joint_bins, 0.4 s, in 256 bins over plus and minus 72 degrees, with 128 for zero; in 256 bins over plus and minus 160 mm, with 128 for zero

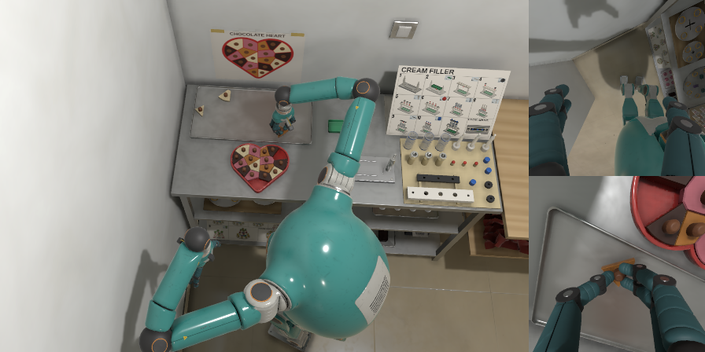R joints 49 115 -38 116 104 -67 -30, 392 -454 846, 0 -1 -100, 57 82 -1, 6, tips 0 -12 145, 12 11 146, -12 12 147. L joints 108 83 -39 137 -55 105 -3, 309 208 1023, 0 0 -100, 0 -100 0, 126, tips 0 75 145, 12 -74 147, -12 -74 147. Torso joints 386. Base. Camera -99 534 2661, 22 -38 -90, -86 -51 0

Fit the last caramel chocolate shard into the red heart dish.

137 115 143 143 123 107 131 0 128 128 128 128 128 128 128 128 128 128 128 128 128 128 128 128 255 128 128 128 128 128 128 128 128 128 128 128 128 128
